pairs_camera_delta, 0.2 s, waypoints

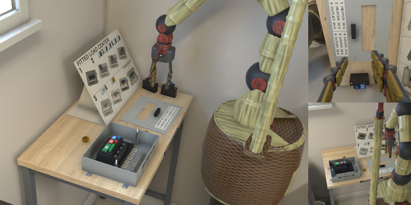R 29 -89 1719, -7 81 59, -93 -26 26, 55. Camera 975, 10 -84 -53

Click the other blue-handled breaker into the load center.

position x=+30 y=-27 z=+58 rotation rx=+1.6 ry=+0.3 rz=-0.2
